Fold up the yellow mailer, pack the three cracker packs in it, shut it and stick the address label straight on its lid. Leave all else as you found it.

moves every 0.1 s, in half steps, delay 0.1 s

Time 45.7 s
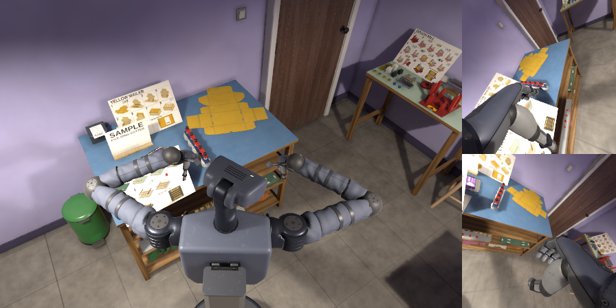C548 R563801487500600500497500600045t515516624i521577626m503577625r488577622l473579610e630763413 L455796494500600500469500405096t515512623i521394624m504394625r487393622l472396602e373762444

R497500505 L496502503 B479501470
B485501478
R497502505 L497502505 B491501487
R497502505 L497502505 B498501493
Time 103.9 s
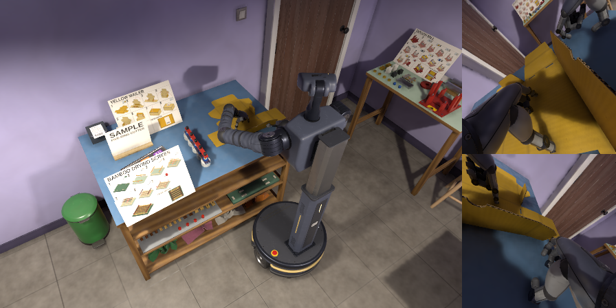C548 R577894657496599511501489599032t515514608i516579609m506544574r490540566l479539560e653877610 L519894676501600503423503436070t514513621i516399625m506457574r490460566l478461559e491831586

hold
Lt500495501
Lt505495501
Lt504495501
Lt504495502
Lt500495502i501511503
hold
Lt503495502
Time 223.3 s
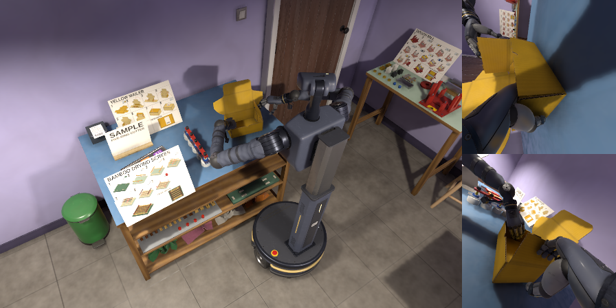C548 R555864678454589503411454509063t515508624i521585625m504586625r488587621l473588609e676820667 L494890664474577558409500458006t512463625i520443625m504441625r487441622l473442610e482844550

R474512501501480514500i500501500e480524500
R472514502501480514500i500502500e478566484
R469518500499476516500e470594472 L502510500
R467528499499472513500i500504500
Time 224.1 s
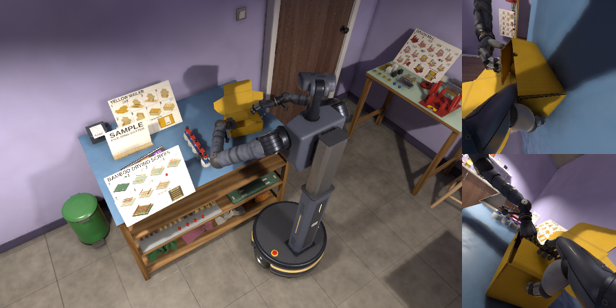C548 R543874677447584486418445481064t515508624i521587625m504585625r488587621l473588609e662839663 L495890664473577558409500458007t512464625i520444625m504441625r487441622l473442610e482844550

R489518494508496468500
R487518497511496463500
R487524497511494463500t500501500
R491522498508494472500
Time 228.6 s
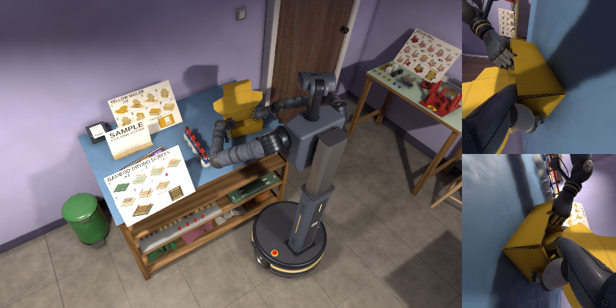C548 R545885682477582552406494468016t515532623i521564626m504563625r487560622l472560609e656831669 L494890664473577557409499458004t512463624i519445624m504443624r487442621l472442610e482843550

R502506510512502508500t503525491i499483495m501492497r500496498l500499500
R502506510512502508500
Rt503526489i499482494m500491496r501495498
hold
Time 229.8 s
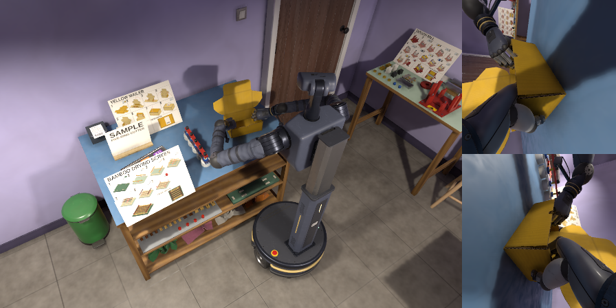C548 R545885683472576558406491467013t516534623i522562625m504562625r488560622l472559609e658834667 L494890664472577557410499457004t512463624i519445624m504443624r487442621l472443609e482843550

hold
R501502506499502506500
R501502506497502513500 L504508497
R501500506495502515500i499485495r500494498l501498500
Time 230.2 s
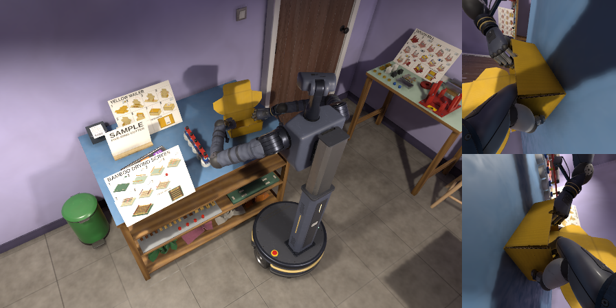C548 R545885683471576558406489468011t516534623i522560625m504561624r488560622l472559609e659835666 L494890664472577557410499457004t512463624i519445624m504443624r487442621l472443609e482843550

R501500506493500516500
R501500506493500518500
R501498506493502518500t504528488i498489496l501495499
R501498506
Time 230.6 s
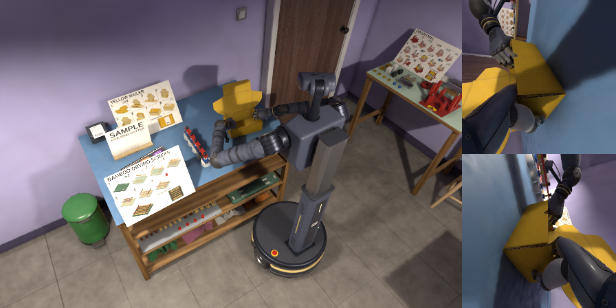C548 R545885683462574555408477468009t515534623i522557624m504559624r487561622l472562610e664838663 L494890664472577557410499457004t512463624i519445624m504443624r487442621l472443609e482843550

R499498506499502506500m500493497r501492497l501493498
Ri499490496
hold
Ri500491496l500492498
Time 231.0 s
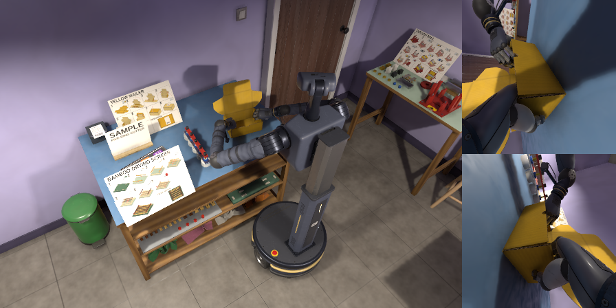C548 R545885683460574554409474468009t514534623i520557624m504559624r487561622l472563610e664839663 L494890664472577557410499457004t512463624i519445624m504443624r487442621l472443609e482843550

Rt505528488
hold
R500500508496504509500
R502498508495504515500i499491497
R502498508494502520500i499492497
R502498508494502520500
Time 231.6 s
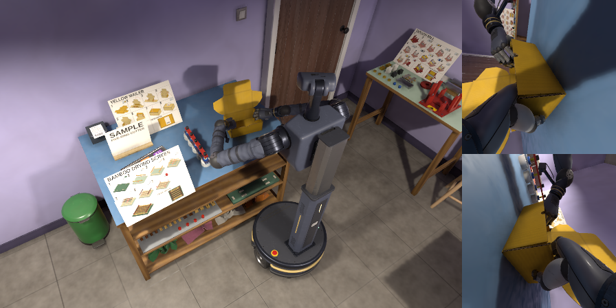C548 R545885683456573553410469468008t514534623i521556624m504559624r487561622l472565610e666841661 L494890664472577557410499457004t512463624i519445624m504443624r487442621l472443609e482843550

R500496508494504520500i500493497r501491496
R500496508494504520500t507528488
R500496508i500494498l499488497 Lm500503499l500502499
Ri500495498
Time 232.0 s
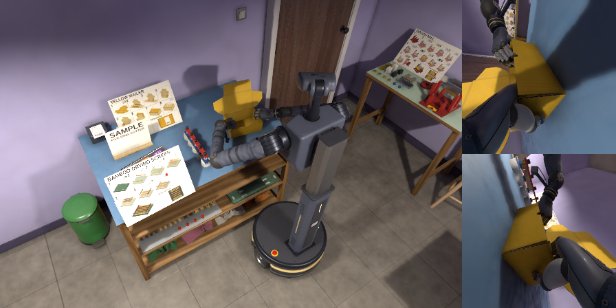C548 R545885683449570550414459469009t513534623i521556624m504559624r488563623l473568611e667844658 L494890664472577558410499457004t512463624i519445624m504443624r487442621l472443609e482843550

R500496508498504509500l498487497
hold
hold
R500500502500500500500t508528488i499496499
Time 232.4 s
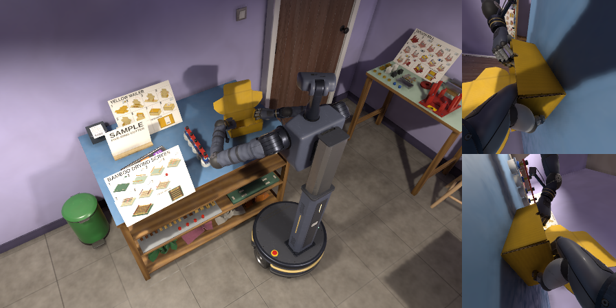C548 R545885683449570550414459469009t513534623i521556624m504559624r488563623l472568610e668844658 L494890664472577558410499457004t511463624i519445624m504443624r487442621l472443609e482843550

hold
R498500502t508528488i499495498
hold
R500500500500500500500t508528488
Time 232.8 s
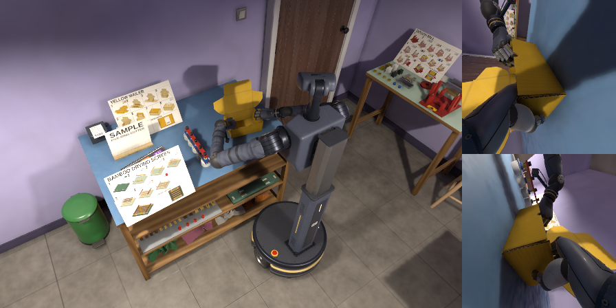C548 R546885682450571550413462468009t514534623i521556624m504559624r488562622l472567610e667842660 L494890664472577557410499457004t511463624i519445624m504443624r487442621l472442609e482843550

hold
Rm501493496
hold
hold
Rt504514495i500497499m500496498r500495498l501496499
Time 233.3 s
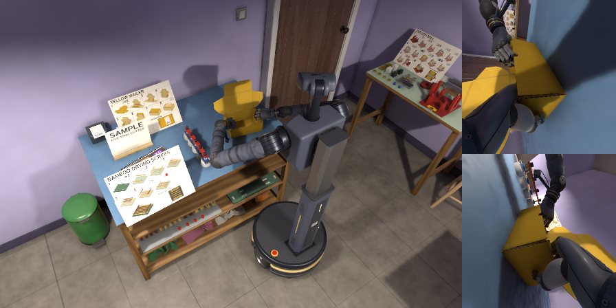C548 R546885682451572550413464466008t514534623i521556624m505559624r488562622l472566610e667840661 L494890664473577558409500458004t511463624i519445624m504443624r487442621l472442609e482843550

Rt499500500i500500501m499500500r500499500l499500500
Rt500498500i500502500m499502500r500502500l499501500
Rt500497500i500503500m500503500r500503500l500502500
Rt501497500i500504500m500504500r500504499l500504499
Rt501494500i500508500m500506500r500505499l500506499
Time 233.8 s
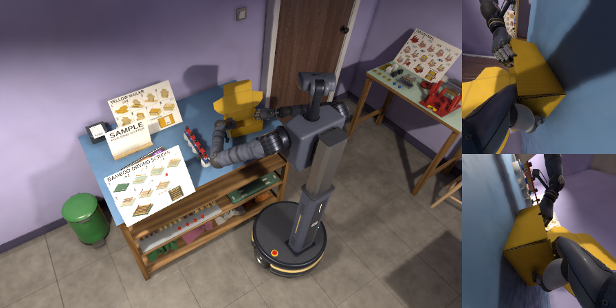C548 R546885682450571550413462467014t514531623i521559624m504562624r487565622l473569610e667841660 L494890664473577558409500458004t511462624i519445624m504443624r487442621l472442609e482843550

Rt501493501i500508501m500506501r500505500l500504499 Lt507465482l502503499
Rt501495501i500507501l500502500
Rm500503501l500499500
hold
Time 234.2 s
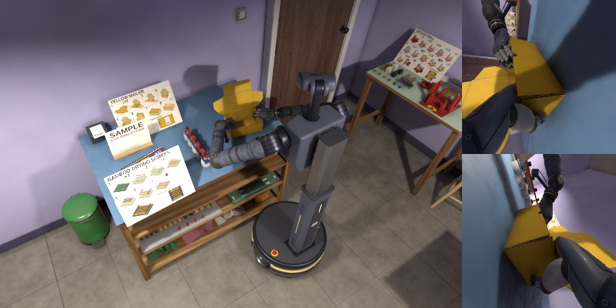C548 R546885682450571550413462468029t515524624i521568626m504569625r487570622l473573609e668842660 L494890664474577558409501458004t512462624i519444624m504442624r487442622l472442609e482844550

Ri500501500l500498500 Ll501502500
Rr500500499
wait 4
R502498498
hold
hold
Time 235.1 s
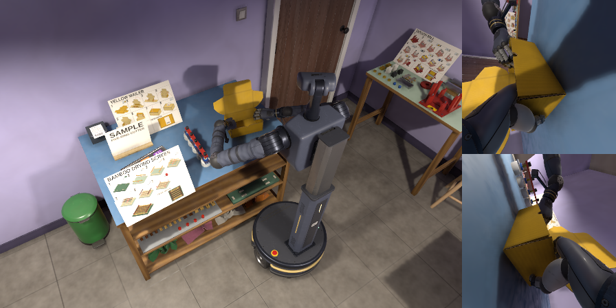C548 R546885682450571550413462468030t515524624i521569626m504569625r487570621l473572609e668842660 L495890664474577558409501459004t512462624i519444624m504442624r487442622l472442610e482844550

R500500500
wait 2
R493502507505502487500t500504501i500494500m500495500r500496500l500495500 Ll500503499
R487502517509502474500
R485504515512502469500t500504500i500494500m500495500r500496500l500495500
R490510510512504467500t500506500i500494500m500495500r500496500l500495500
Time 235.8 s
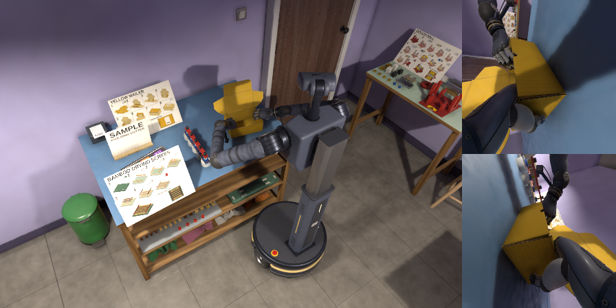C548 R545885684457573553410471467024t515527625i521565626m504566625r487567621l473568609e664838663 L495890664474577558409501459004t512462624i519444624m504442624r487442622l472442609e482844550

R493514504510502469500t500506500i500494500m500495500r500496500l500495500
R495516503508500472500i500494500m500495500r500496500l500495500
R496522501506500480500t500500499i500493500m500494500r500496500l500495500
R498526500504500489500t500499499i500498499m500494499r500496500l500495500
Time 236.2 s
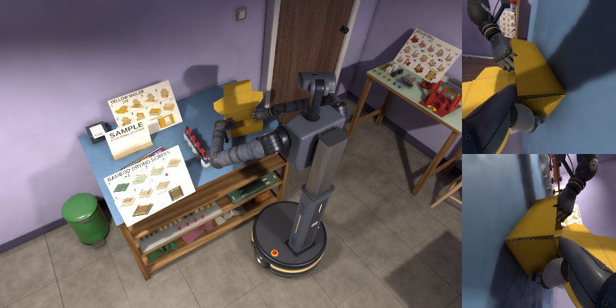C548 R544888685475577559406495467013t515531625i521559626m504560626r487563621l473563609e656832668 L495890664474577558409500458004t512462624i519445624m504442624r487442622l472442609e482844550

R500528500i500499499m500494500r500496500l500495500
R500530502t500503500i500496499m500499500r500494500l500493500
R502530502t501510498i500493499r500490500l500493500
Rt502515496i500491497m500498498
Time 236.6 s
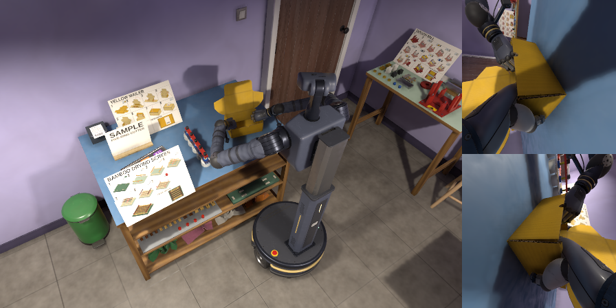C548 R543890685479577560406499467013t514528625i521556626m504555626r487557621l473556609e653833669 L495890664473577558409500458004t512462624i519445624m504442624r487442622l472442609e482843550

Rt503518495i499490497
Rr501497499
Ri499491497r501496499
hold
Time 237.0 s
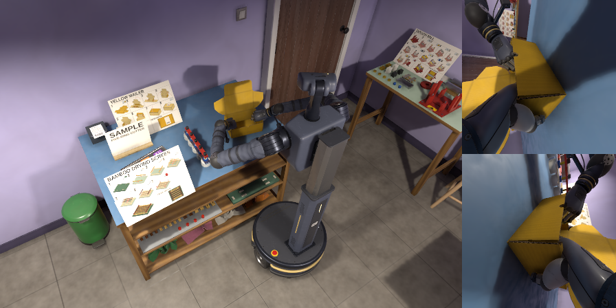C548 R543891685480578559406500467010t513528625i521554626m504554625r487552623l473551609e652832669 L495890664473577557409500458004t512462624i519445624m504442624r487442622l472442609e482844550

R505526505
R505530505
R505532505
R505536505
R505538505
hold
R507538507
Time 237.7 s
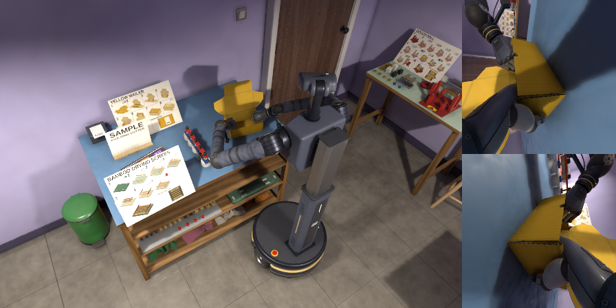C548 R543891685480578559405500467010t513528625i521553626m504554624r487552623l473551609e652832669 L495890663473577557409500458004t512462624i519445624m504442624r487442622l472442609e482844550

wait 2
R507544507t505527491i499487494m501496498r501495498
R507548507t506537484i499482491m501493496r501493497
Rt506538484i499482491
hold
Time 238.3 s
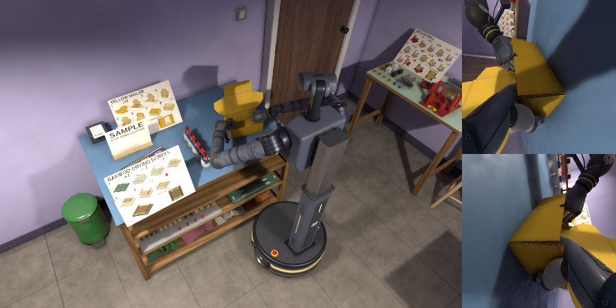C548 R543891684480578559405500467009t512529625i521553625m504553624r487551623l473551609e651832669 L495890663473577557410499457004t512462624i519445624m504442624r487442622l472442609e482844550

Rr502494497
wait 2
R507552507t506534486i496485493m500495498r501495498
R507556507t505531488i497486494m500496498
R508558509t505529489i498487494
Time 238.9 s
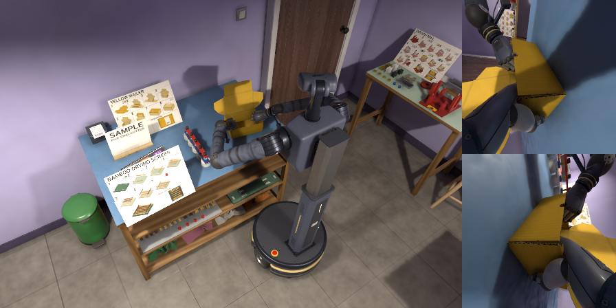C548 R543891684480578559405500468009t512529625i519553625m504553624r488552622l473551609e651833669 L495890663472577557410499457004t512462624i519445624m504442624r487442622l472442609e482844550

R508560509t506527491i501487495m500497499r501495498
R508562509t506526491i499488495
hold
Rt506525492i501489495m500498499r500496498 Lm500503499r501505498
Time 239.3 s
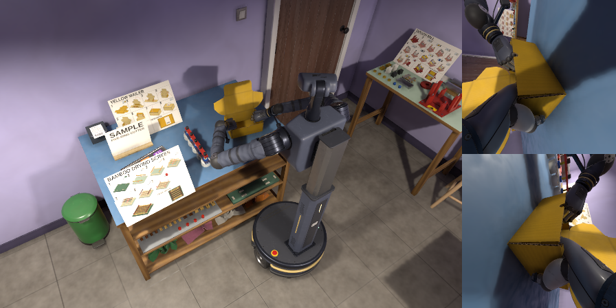C548 R543891684480579558405500468009t511528624i520553625m504553624r488552622l473551609e651832669 L495890663472577557410499457004t512463624i519445624m504442624r487442622l472442609e482844550

hold
hold
R510546510t503513497i499495498m500499499r501498499
R510532508t501500500i499500500m500499500r501500500
R508518509t500498500i499501500m500501500r500501500l500502500
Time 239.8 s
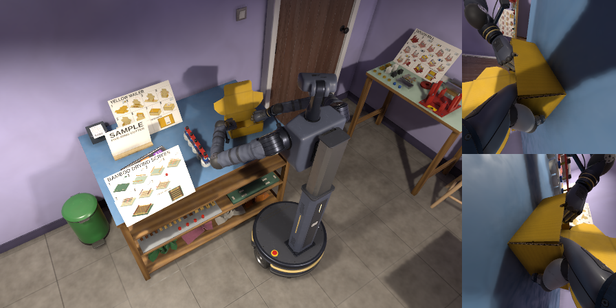C548 R543891684481579558405501467011t511528624i520554625m504554624r487552622l473551609e651832669 L495890663473577557410500457004t512463624i519445624m503442624r488442621l472442609e482844550

R507506507t500497500i500502500m500503500r500503500l500503500
R507492507t500497500i500503500m500504500r500504500l500505500
R505482505505498505500t501494499i500512500m500510500r501508499l499511500
R500484502496498499500t503498500i500514500m500510501r501512500l500512500
